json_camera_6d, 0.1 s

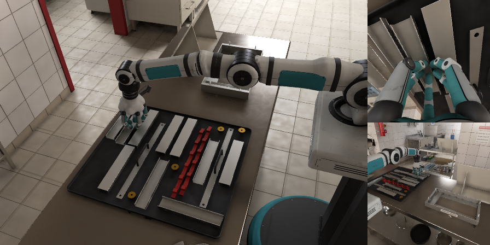R -202 2 1319, -2 71 71, -4 70 -71, 21, tips 0 -18 147, 17 -6 147, 10 15 147, -11 15 147, -17 -6 147. Base. Camera 933, -4 -72 -69
{"arm": {"position": [-0.202, 0.002, 1.319], "rotation": [0.999, 0.039, -0.013, -0.037, 0.705, -0.708], "gripper": 0.021, "thumb": [0.000, -0.018, 0.147], "index": [0.017, -0.006, 0.147], "middle": [0.010, 0.015, 0.147], "ring": [-0.011, 0.015, 0.147], "little": [-0.017, -0.006, 0.147]}, "base": [0.000, 0.000, 0.000]}

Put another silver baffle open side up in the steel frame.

{"arm": {"position": [-0.205, 0.004, 1.322], "rotation": [0.999, 0.047, -0.006, -0.037, 0.708, -0.706], "gripper": 0.021, "thumb": [0.000, -0.019, 0.147], "index": [0.018, -0.006, 0.147], "middle": [0.011, 0.015, 0.147], "ring": [-0.011, 0.015, 0.147], "little": [-0.018, -0.006, 0.147]}, "base": [0.000, 0.000, 0.000]}
